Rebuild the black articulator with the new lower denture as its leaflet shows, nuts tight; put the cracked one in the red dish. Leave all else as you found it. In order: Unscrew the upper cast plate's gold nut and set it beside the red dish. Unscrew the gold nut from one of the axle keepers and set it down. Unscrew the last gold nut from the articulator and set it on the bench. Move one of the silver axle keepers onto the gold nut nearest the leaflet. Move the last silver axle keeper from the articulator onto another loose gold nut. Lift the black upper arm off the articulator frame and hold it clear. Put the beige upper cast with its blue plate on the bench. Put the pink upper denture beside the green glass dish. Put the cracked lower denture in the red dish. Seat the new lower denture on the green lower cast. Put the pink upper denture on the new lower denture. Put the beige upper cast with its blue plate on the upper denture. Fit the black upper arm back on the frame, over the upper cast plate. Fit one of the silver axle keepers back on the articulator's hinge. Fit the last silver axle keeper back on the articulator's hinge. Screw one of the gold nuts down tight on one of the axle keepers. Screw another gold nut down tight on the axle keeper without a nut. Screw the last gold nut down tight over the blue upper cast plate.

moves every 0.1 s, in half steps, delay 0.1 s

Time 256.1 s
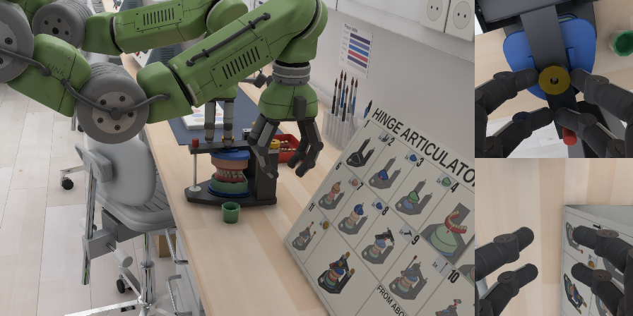C524 R522595456500600500596500529032t519476646i518524647m482523646r482477647e456560430 L495603505500600500518500402027t519521647i518478647m482491643r482511643e419552513

L506498483500380500500t500503500i500497500m500488503r500510503
L508498485500380500500i500501500m500491503r500508503
L511498489500380500500t500499500i500501500m500494501r500505501
L513498492500380500500i500501500
L515498494500380500500m500498500r500502500
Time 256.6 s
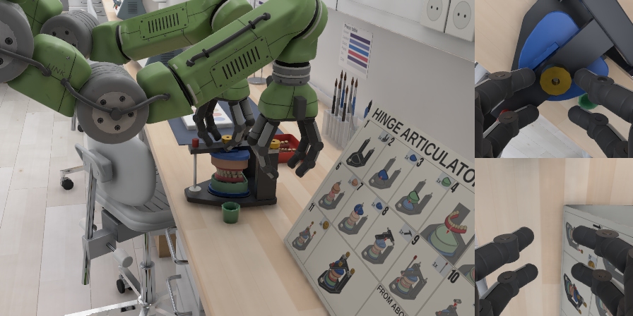C524 R522595456500600500596500529032t519476646i518524647m482523646r482477647e455560430 L497603502500600500595500468032t519524647i518476647m482478646r482522646e423557512

L516498498500378500500
L516500502500378500500
L515500506500380500500
L513498511500380500500
L510498513500380500500
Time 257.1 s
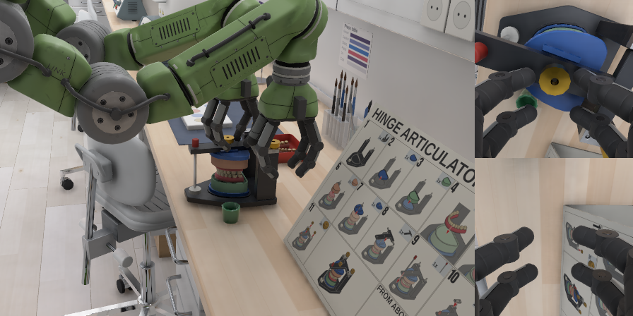C524 R522595456500600500596500529032t519476646i518524647m482523646r482477647e455560430 L502603502500600500573500569031t519523647i518476647m482477646r482523646e428561512

L506498515500380500500
L504498518502380500500e509508505
L500498518502380500500e505500506
L496498519500380500500e500498504
L492500517500380500500e497500506
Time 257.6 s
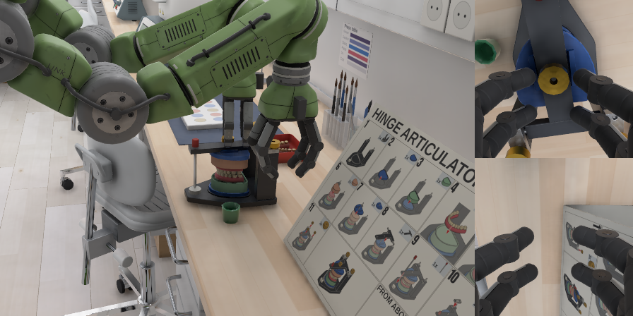C524 R522595456500600500596500529032t519476646i518524647m482523646r482477647e455560430 L503602507500600500475500597031t519523647i518476647m482477646r482523646e430563513

L490500515500380500500
L485498514500380500500
L485498510500388500500
L489498505500428500500
L494500503500472500500
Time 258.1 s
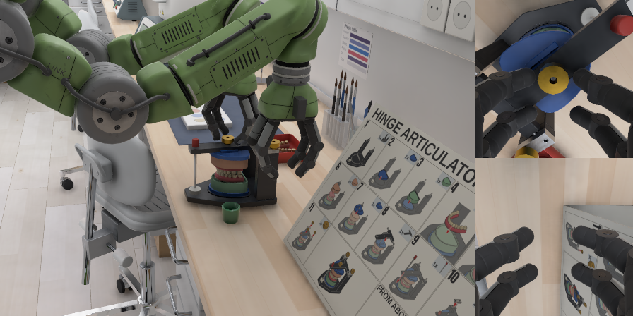C524 R522595456500600500596500529032t519476646i518524647m482523646r482477647e455560430 L500602510500600500407500536031t519523647i518476647m482477646r482523646e428566514

hold
hold
Lt500497500i500503500m500502500r500498500
Lt500494500i500505500m500504500r500496500
Li500505500
Lt500494500i500505500m500504500r500496500
